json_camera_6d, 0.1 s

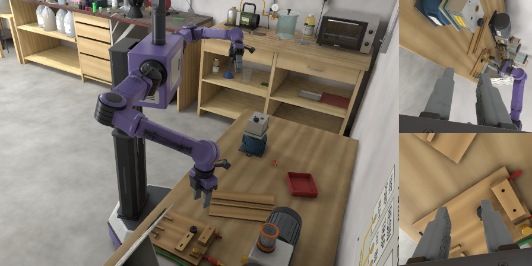R 8 237 1165, -6 84 54, 62 45 -64, 40. L 202 -329 1683, 2 92 -39, 10 -39 -92, 30. Base. Camera 934, 6 -85 -53
{"right": {"position": [0.008, 0.237, 1.165], "rotation": [0.782, -0.299, 0.546, 0.620, 0.453, -0.640], "gripper": 0.040}, "left": {"position": [0.202, -0.329, 1.683], "rotation": [0.995, 0.021, 0.101, 0.101, -0.386, -0.917], "gripper": 0.030}, "base": [0.000, 0.000, 0.000]}

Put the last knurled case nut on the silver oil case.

{"right": {"position": [-0.016, 0.278, 1.142], "rotation": [0.643, -0.376, 0.668, 0.764, 0.381, -0.521], "gripper": 0.040}, "left": {"position": [0.202, -0.329, 1.683], "rotation": [0.995, 0.021, 0.101, 0.101, -0.385, -0.917], "gripper": 0.030}, "base": [0.000, 0.000, 0.000]}
